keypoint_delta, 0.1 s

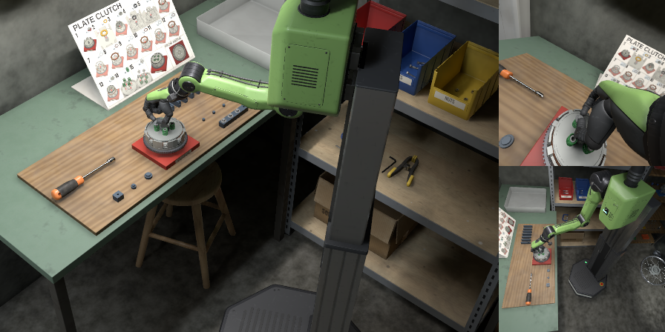R -231 1351 1605, -10 98 -14, -81 0 59, 1, tips 18 34 106, 19 55 108, 6 45 64, -10 43 57. Base. Camera 2317, 3 69 73, 100 -4 0

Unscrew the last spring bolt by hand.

R498500498501500508508500502t501505498i501494497m500500500r500500500 B500500500
